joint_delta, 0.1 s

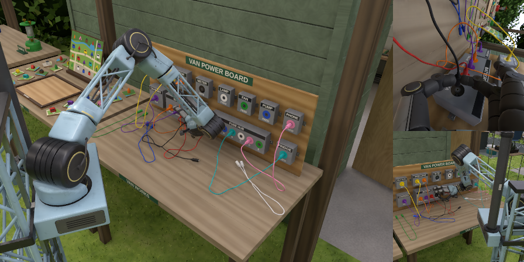R joints -52 62 -41 105 -68 -92 22, 620 482 107, -13 91 -40, -21 37 91, 7, tips 0 -17 158, 30 88 179, 0 13 161, -30 88 179. Torso joints 534. Base. Camera 178 -888 985, 29 79 -54, 94 -34 1

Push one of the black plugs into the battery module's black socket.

R501500501498503504503493t500511493i500503499m500482489r500503499 B500500500
